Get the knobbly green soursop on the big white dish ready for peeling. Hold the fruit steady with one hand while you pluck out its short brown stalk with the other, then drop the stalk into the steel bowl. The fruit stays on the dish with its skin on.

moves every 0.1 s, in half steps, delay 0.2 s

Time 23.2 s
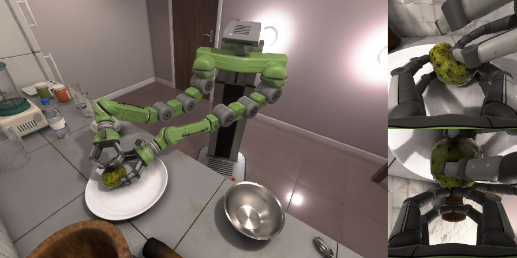C538 R426628355523550416596502528002t518491632i518508632m482507631r482493631e462630455 L430641360426524437435500576082t519548647i518450647m482462647r482553647e543623440

Rt500511491i500481486m500484487r500517487 Li502523498m502517497r502478499
Rt500509493i500484488m500486490r500514490 Li502523498m502517497r502478499
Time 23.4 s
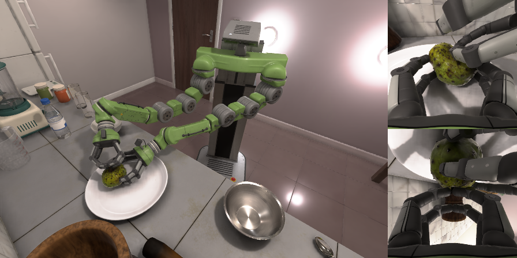C538 R426628355523550416596502528001t518491631i518508631m482506630r482494630e462630455 L430641360426524437435500576082t519548647i518450647m482462647r482553647e543623440

R501496502t500510493i500482487m500485489r500515489 Li502523498m502517497r502478499
R501494502t500511493i500481486m500483489r500517488 Li502523498m502517497r502478499
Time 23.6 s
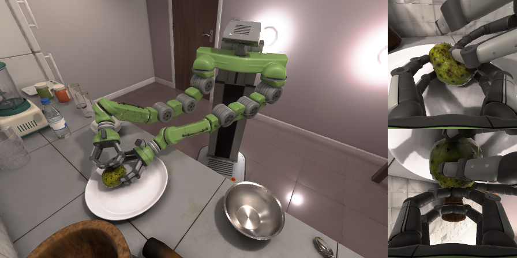C538 R426628355524550416596501528000t519492630i518508631m482505629r482495629e462630455 L430641360426524437435500576082t519548647i518450647m482462647r482553647e543623440

R503492501t500511492i500480485m500483488r500518487 Li502523498m502517497r502478499
Li502523498m502517497r502478499
